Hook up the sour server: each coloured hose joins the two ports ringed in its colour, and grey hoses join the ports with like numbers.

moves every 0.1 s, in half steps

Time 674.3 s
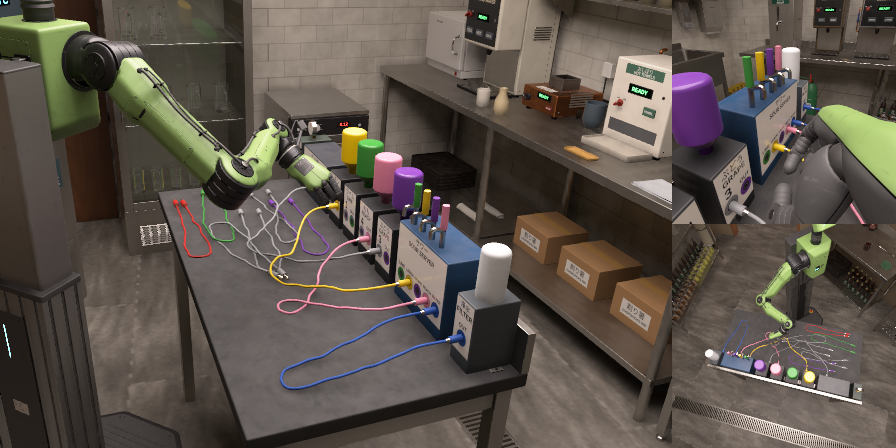C525 R507660622554582522549491414006t518531605i518561607m506544574r490540566e452628563

hold
Ri500501500
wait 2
B501500506
B504500520
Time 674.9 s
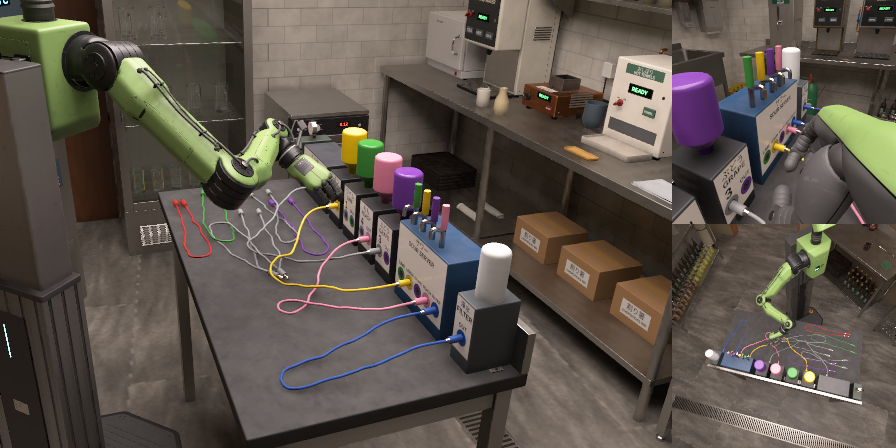C525 R507660623553582522550491414008t518531606i518563608m506544574r490541567e452628563

B507500537
R498500506 B510500551
B512501561
R499500504500500500500 B513501566
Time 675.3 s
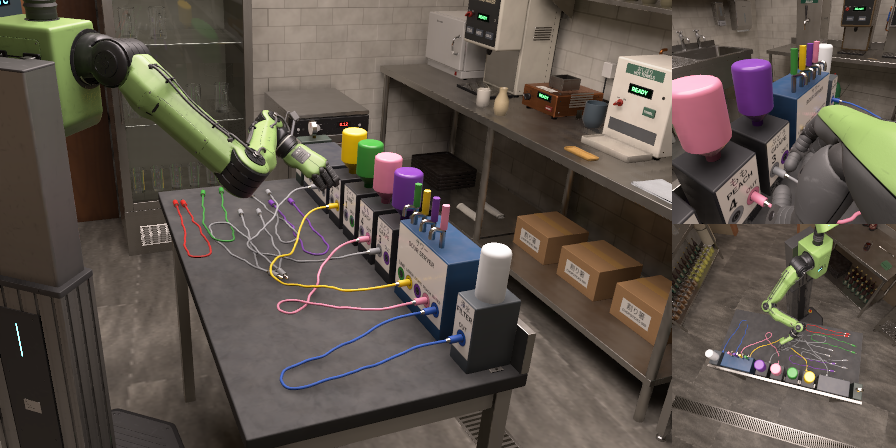C525 R502660650550582530562491422008t518531606i518563608m506544574r490541567e457628583

B513501564
B511501556
B509500545
B506500530
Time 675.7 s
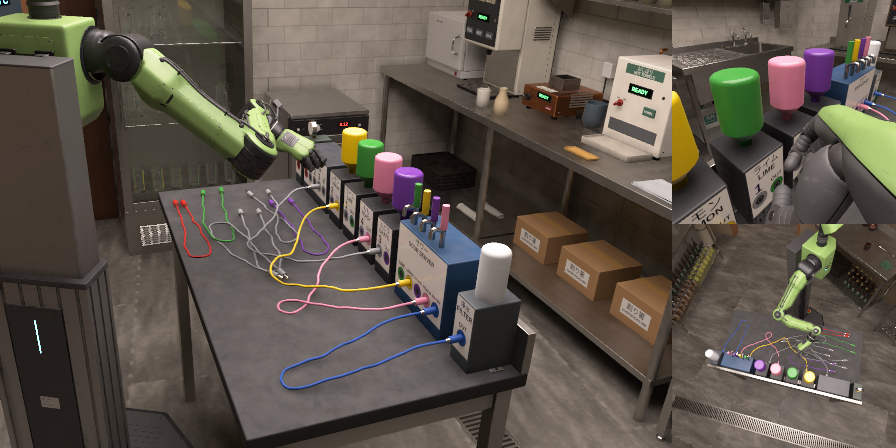C525 R491660682544582538574491434008t518531606i518563608m506544574r490541567e458628607

R501498496 B502500514
B493500503
B479500499
B464500499
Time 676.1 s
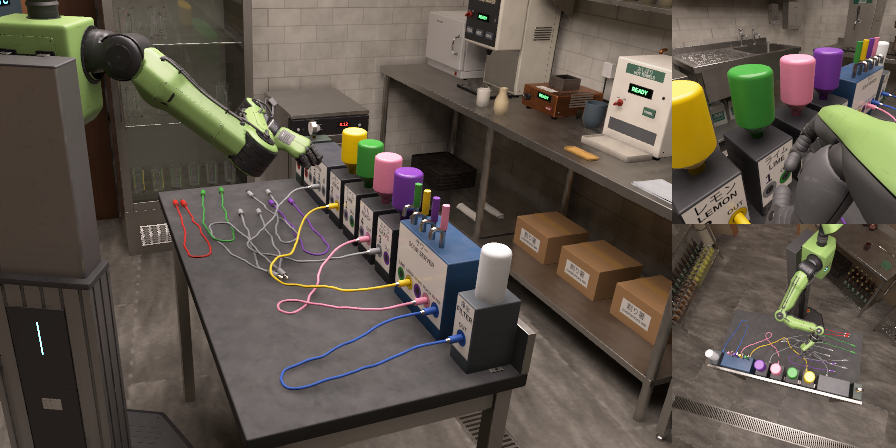C525 R489660683543582538576490436008t518531606i518563608m506544574r490541567e458628607

B453500499
B446500500
B444500500
B447500501
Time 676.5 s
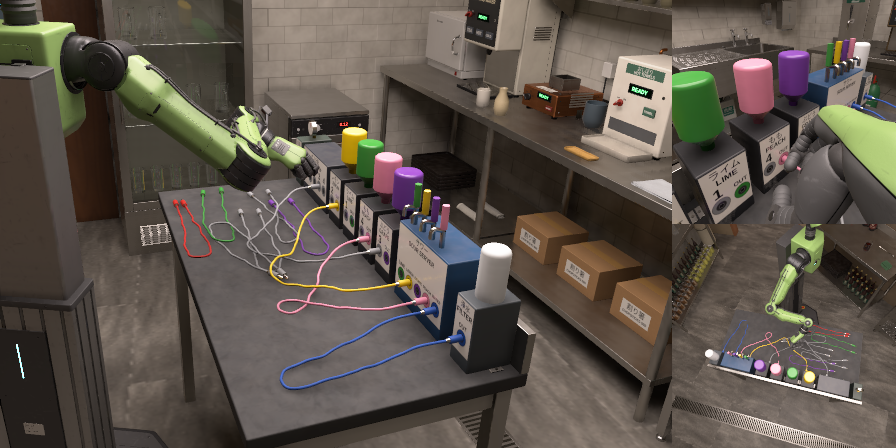C525 R487660659543581539576491436008t518531606i518563608m506544574r490541567e456628584

R501502503 B455500501
B468500501
B482500500
hold
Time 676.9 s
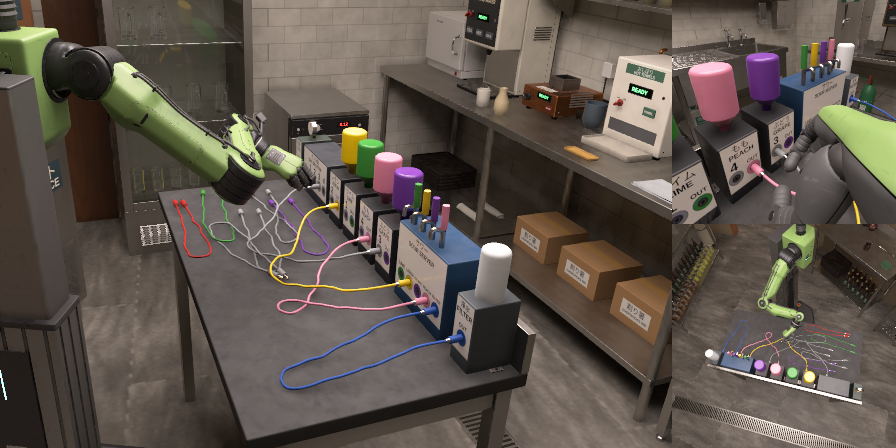C525 R486660643543581539576491436008t518531606i518563608m506544574r490541567e455628569

hold
hold
hold
hold
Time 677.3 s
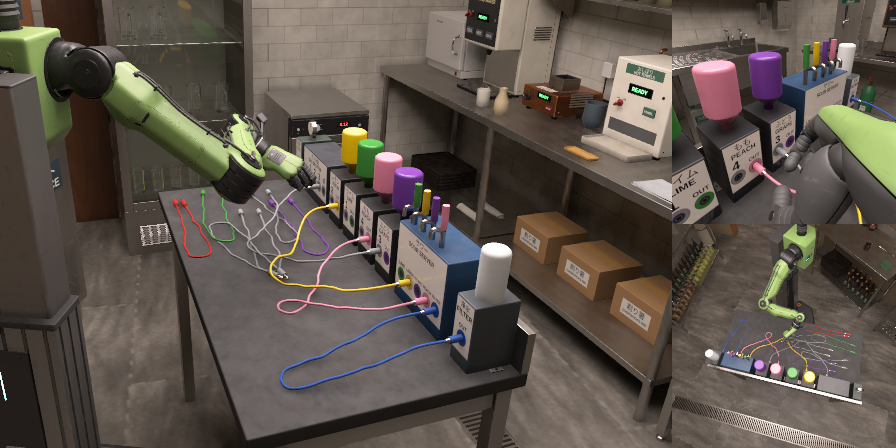C525 R486660645543582539576491436008t518531606i518563608m506544574r490541567e455628570

hold
hold
hold
R500504500
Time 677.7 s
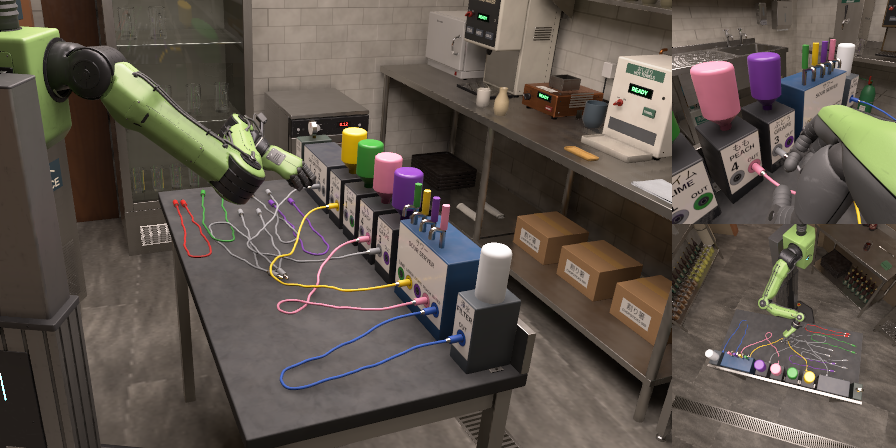C525 R486660645543582539576491436008t518531606i518563608m506544574r490541567e455628570

R498514499e500514500
R498530499e500532500
R500544500e500542500
R501552503e498546499
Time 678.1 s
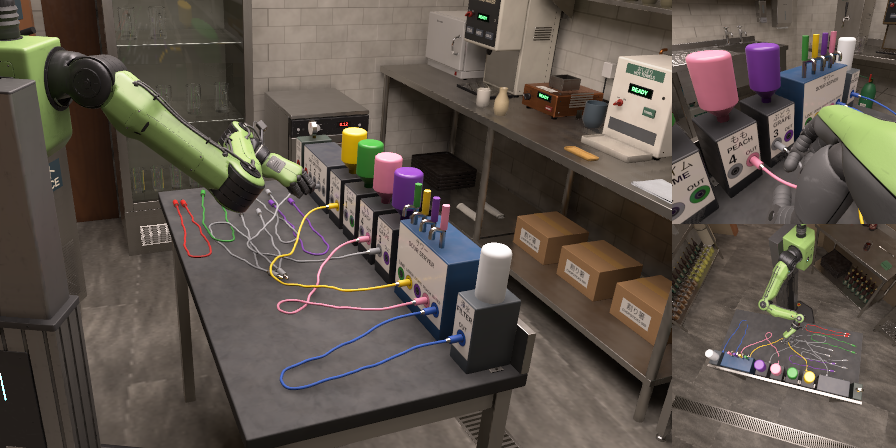C525 R486666644543582539576491436008t518531606i518563608m506544574r490541567e455633569

R499550502e498546499
R499546502e498544499
R499542502e500544500
R499544502e500544500
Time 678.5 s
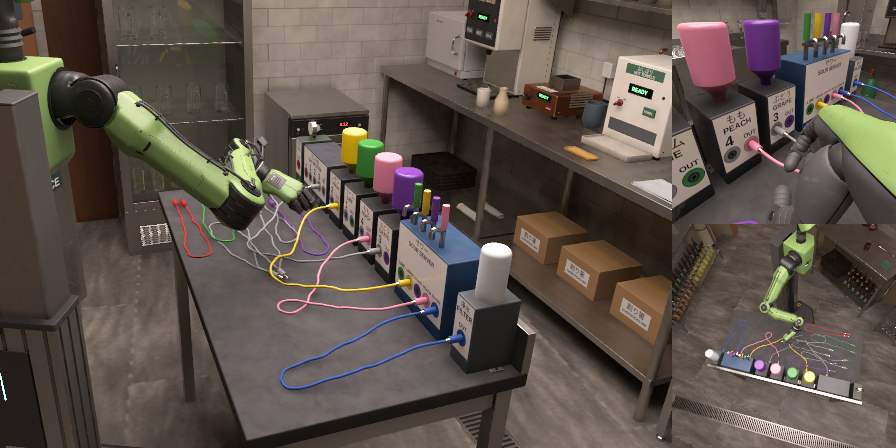C525 R486677644542582539576491436008t518531606i518563608m506544574r490541567e455644569

R499544502e500544500
R500536500e502542501
R498520499e503528502
hold
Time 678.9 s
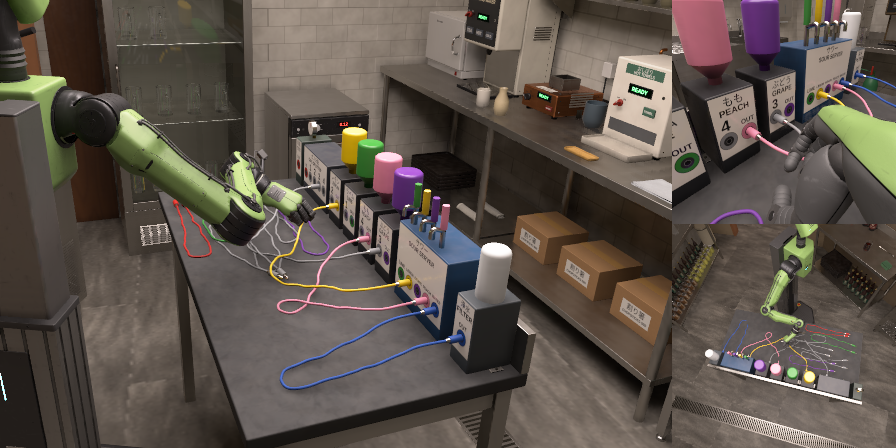C525 R486685644543582539576491436008t518531606i518563608m506544574r490541567e455652570

hold
hold
hold
R521504509496506502500
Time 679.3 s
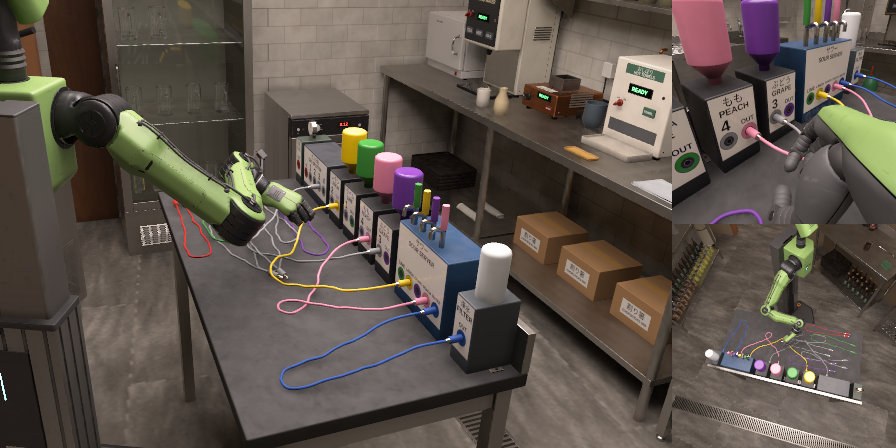C525 R486684644543582539576491436008t518531606i518563608m506544574r490541567e455652570

R538508518493514507500
R540520519489520512500
R532532514487520516500
R517536507489520517500
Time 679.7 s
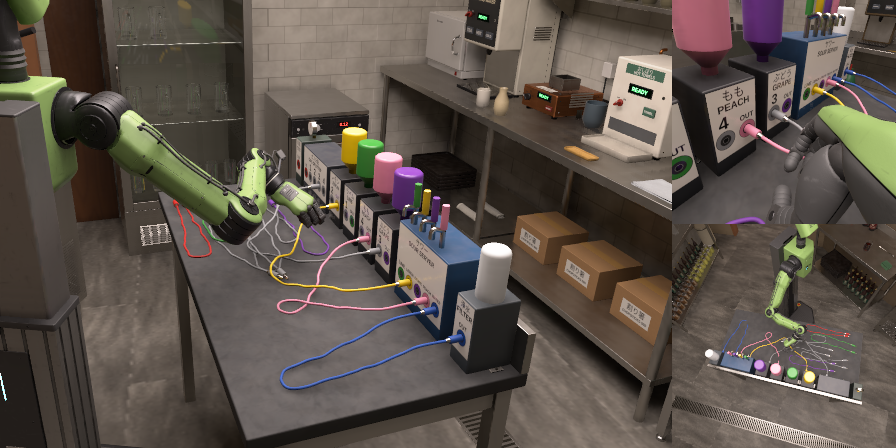C525 R494689648540588527568492427008t518531606i518563608m506544574r490541567e451656580

R506536502491518518500
R497534501492512516500
R493528503492508512500
R494514501
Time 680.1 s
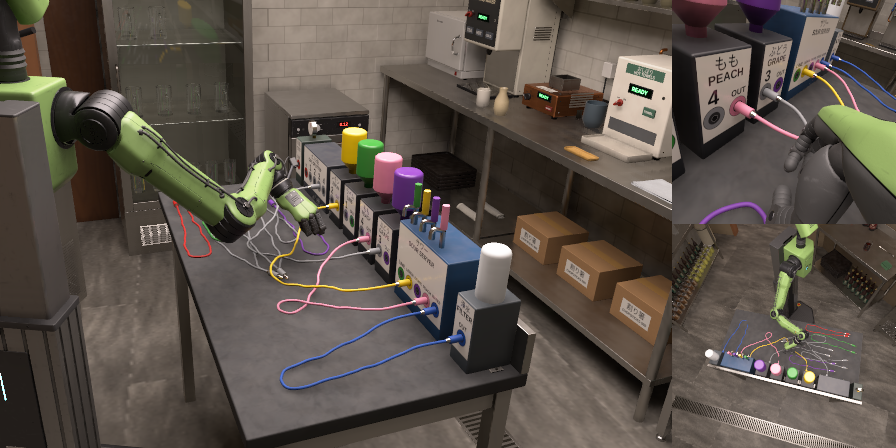C525 R494697648531593517561494421008t518531606i518563608m506544574r490541567e447659588

hold
hold
hold
R510514507499502504500
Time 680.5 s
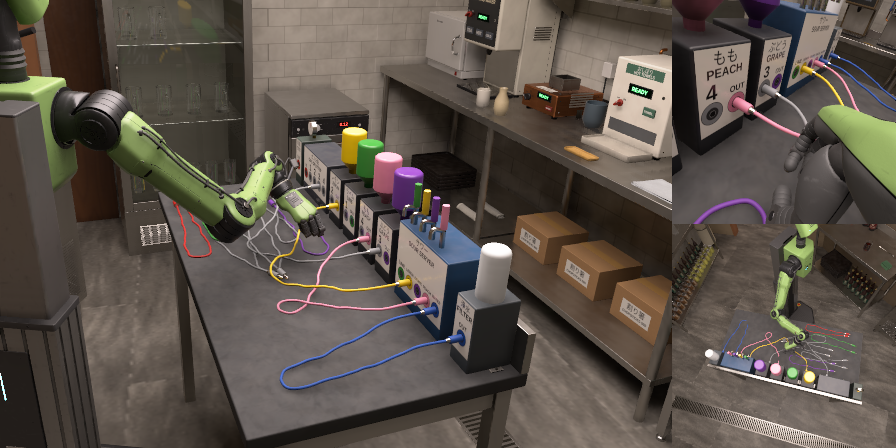C525 R493697648531594517561494421008t518531606i518563608m506544574r490541567e447659588

R520530513497504508500
R523540515498502511500
R522544514499500509500
R517542511499500509500
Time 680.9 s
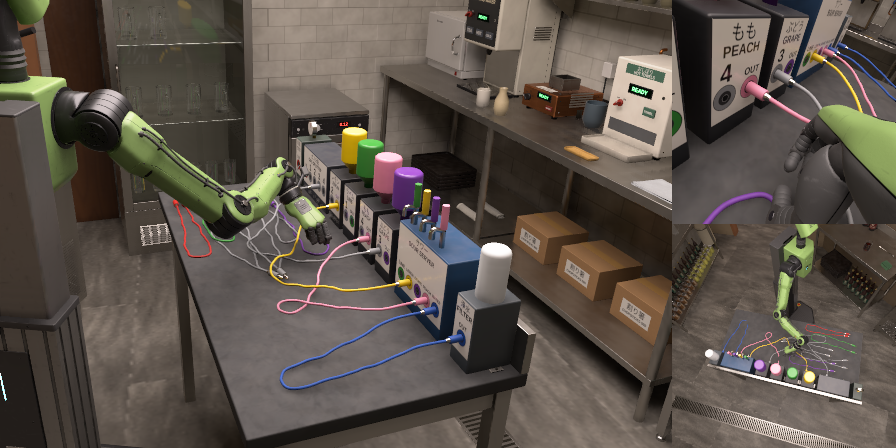C525 R498705650524596515560498420008t518531606i518563608m506544574r490541567e445660594

R510538507500500507500
R507534504501500506500
R503528502
R502522501501500503500
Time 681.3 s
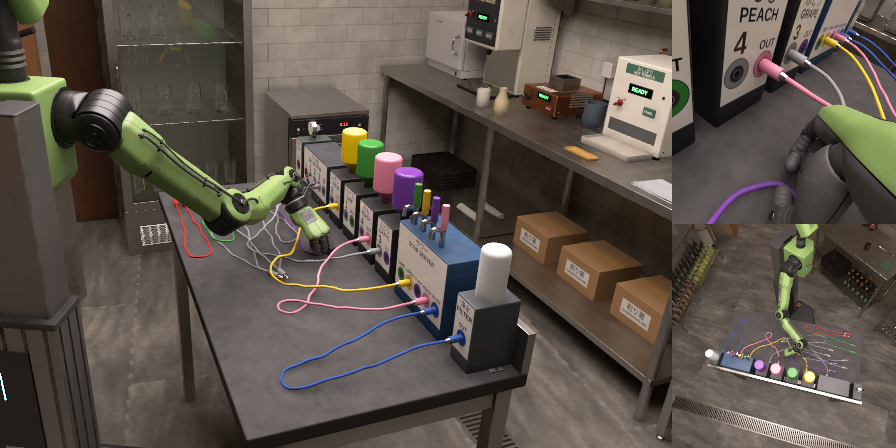C525 R500712651520597515560501420008t518531606i518563608m506544574r490541567e443660597

R500518500
R500510500
hold
hold
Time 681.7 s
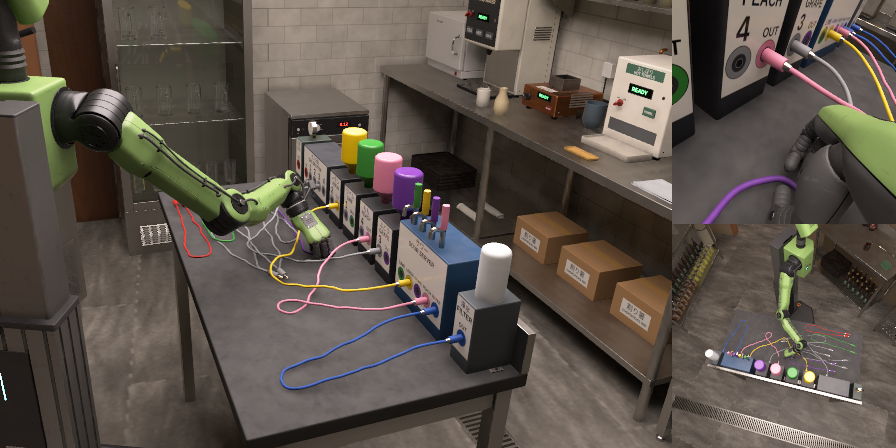C525 R500715651519597516560502420008t518531606i518563607m506544574r490541567e443660598

R500502500500500500500
hold
R500504500
hold
Ri500500501
hold
Ri499500501
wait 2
Rt500505500i501496500
hold
Ri501495500
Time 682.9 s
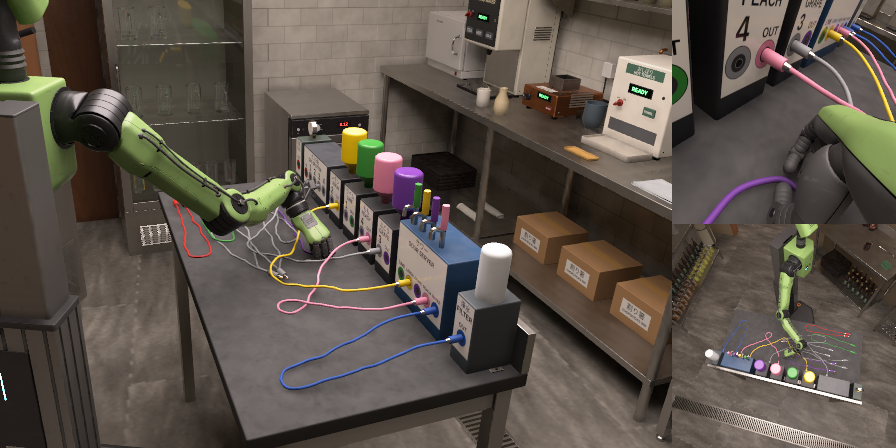C525 R500715651519597516560502420003t518534606i519560607m506544574r490541567e443660598

Ri500496500
Ri500496501
Rt500501501i500496501
Rt499502501i500496501
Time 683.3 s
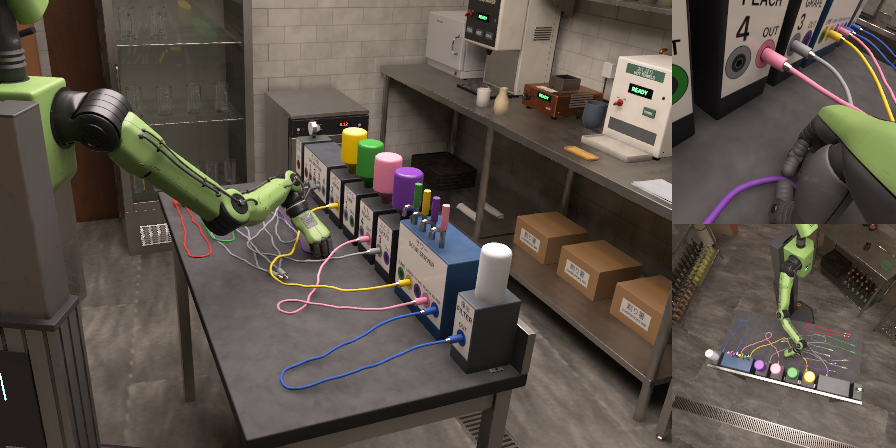C525 R500715651519597516560502420000t518536606i519556607m506544574r490541567e443660598

Rt500503500i501496500
Rt500503500i501495499
R500504500t500504500
Rt500501499i500498499r500500499
Rt500504497i500495497m500500498r500500497
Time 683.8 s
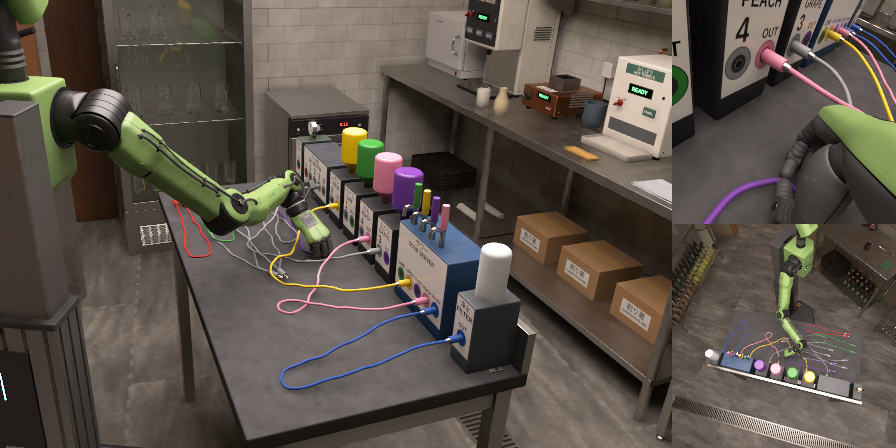C525 R500715651519597516560502420000t518537607i519553608m506544574r490541566e443660598

R500504500m500500497
Rm500500497r500500497
Rt500505498m500500497r500500497
Rm500500497r500500497
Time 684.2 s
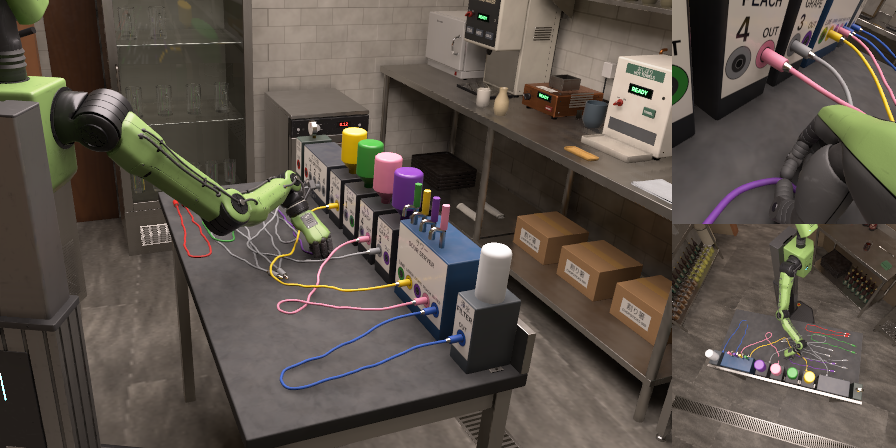C525 R500715651519597516560502420000t518537606i519553608m506544571r490541562e443660598

Rm500500497r500500497
Rm500500497r500501497
Rm500500497
R500498500m500500497r500501498
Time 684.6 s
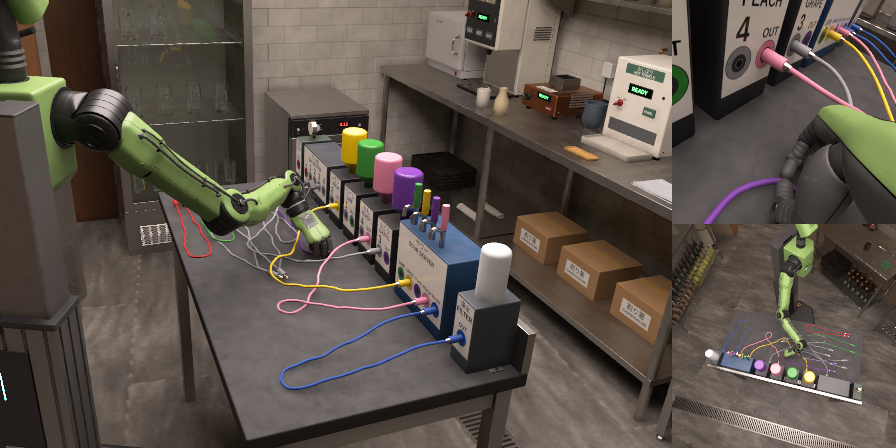C525 R500715651519597516560502420000t518537606i519553608m506544567r490541559e443660598

R500494500m500501498
R500486500498500499500r500501499
R498476499t500503498i501496498
R498468499499502497500i501497498m500500501r500500501
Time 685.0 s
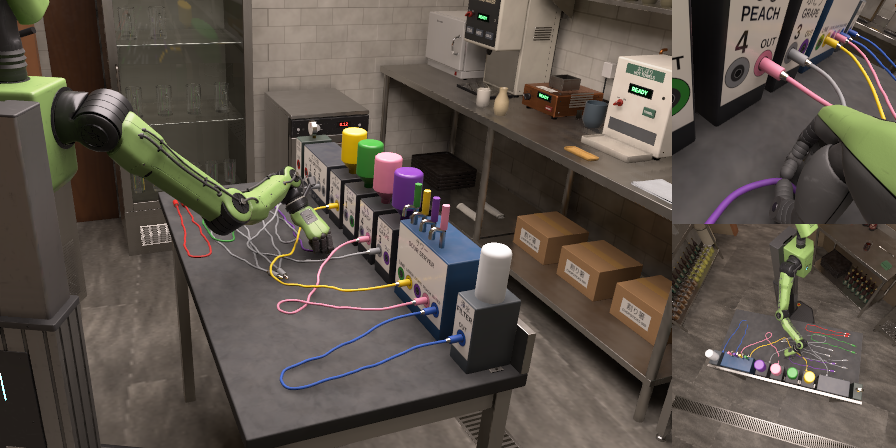C525 R500711651520597515559500420000t518537607i519553608m506545565r490543557e444660598

R500464500498502496500m500499502r500499502
R500470500m500499502r500499502
R499484502t500503499m500500502r500499502
hold
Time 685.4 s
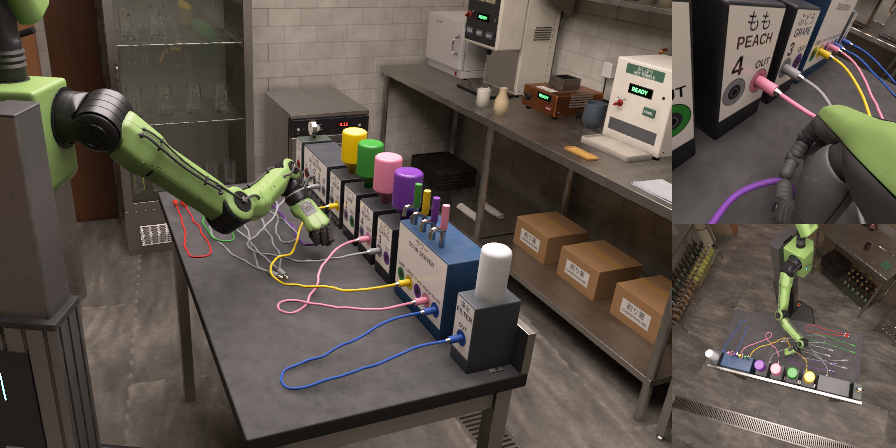C525 R500706652521597514559499419000t518537607i519553608m506544567r490541560e445659597

R500500500m500500501
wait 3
R500492500e500494500
R500482500e500482500
R500468500e500468500
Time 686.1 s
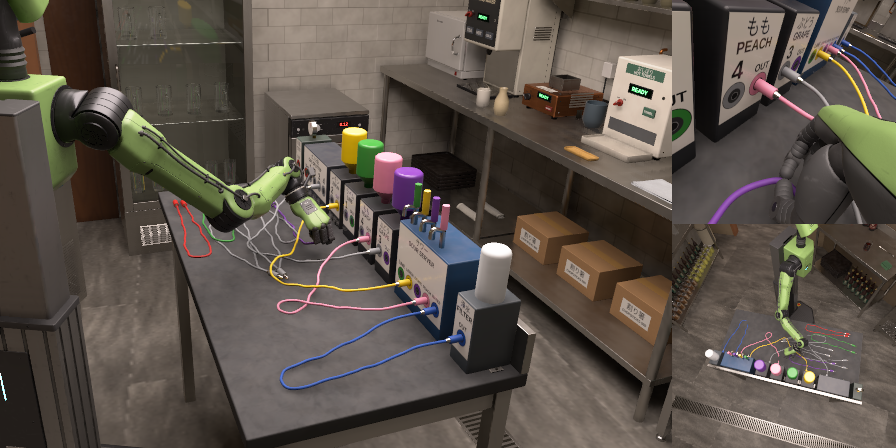C525 R500705652521597514559499419000t518537607i519553608m506544568r490541560e445657598

R498458499e500460500
R498448499e502456501
R498448499e502454501
R500450500e502454501
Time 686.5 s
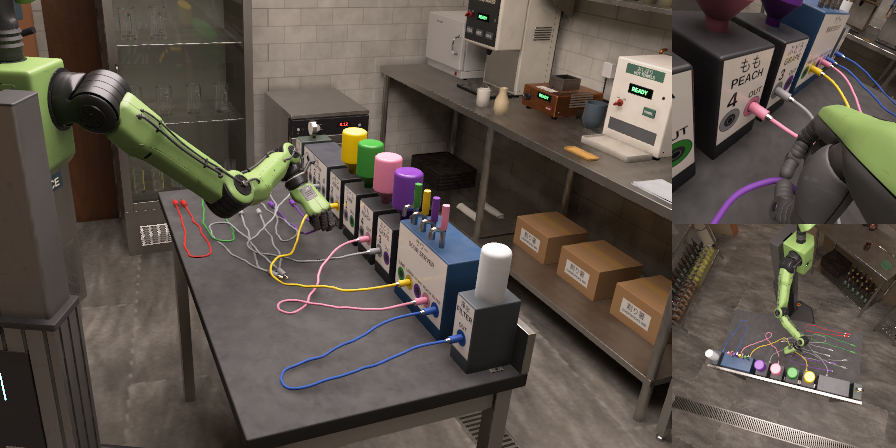C525 R500694651521597513559498419000t518537607i519553608m506544568r490541560e445647597

R500456500e500456500
R500456500e500456500
R500456500e500456500
R500454500e500456500
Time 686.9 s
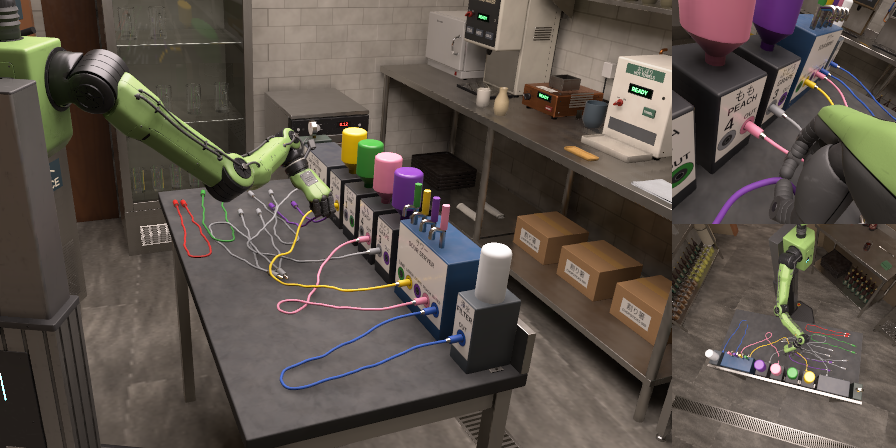C525 R500684652521597513559498419000t518537607i519553608m506544568r490541560e445637598

R498454499e500456500
R498456499e500456500
R501456498e500456500
R500456500e500456500
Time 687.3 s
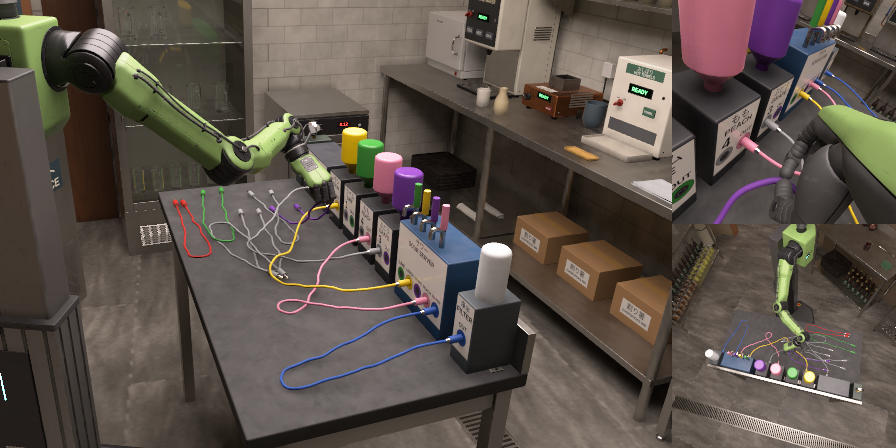C525 R500674651521597513559498419000t518537607i519553608m506544568r490541560e445627597

R500460500e499458502
R498468499e497460501
R498480499e497474501
hold
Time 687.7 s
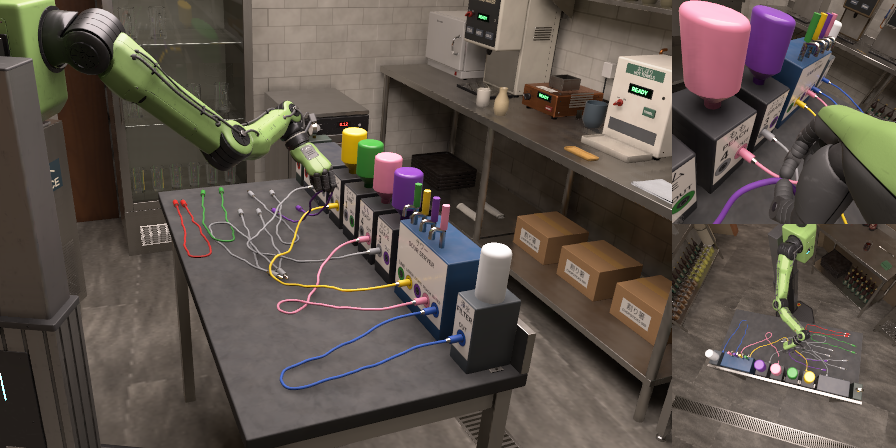C525 R500667651521597514559499419000t518537607i519553608m506544568r490541560e445619597

hold
hold
hold
hold
